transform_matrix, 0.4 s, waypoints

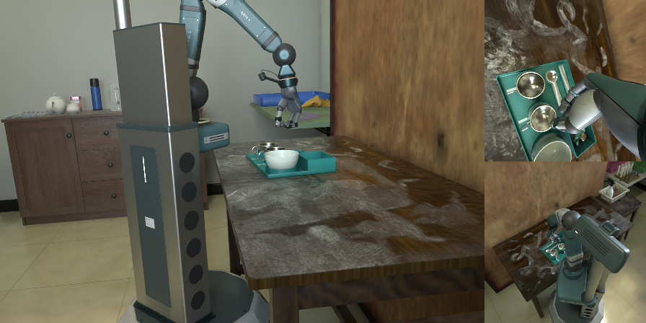R 226 -258 114, -54 1 -84, 83 -17 -53, 7, tips 15 16 124, 20 38 110, 5 39 107. Base. Camera -892 -1047 315, 73 64 -22, 65 -76 -5
matrix: 0.148 0.829 -0.539 0.226 0.985 -0.171 0.008 -0.258 -0.085 -0.533 -0.842 0.114; gripper: 0.007; thumb: 0.015 0.016 0.124; index: 0.020 0.038 0.110; middle: 0.005 0.039 0.107
base: 0.000 0.000 0.000

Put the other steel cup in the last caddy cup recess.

matrix: 0.149 0.827 -0.542 0.226 0.985 -0.169 0.012 -0.259 -0.082 -0.536 -0.840 0.124; gripper: 0.008
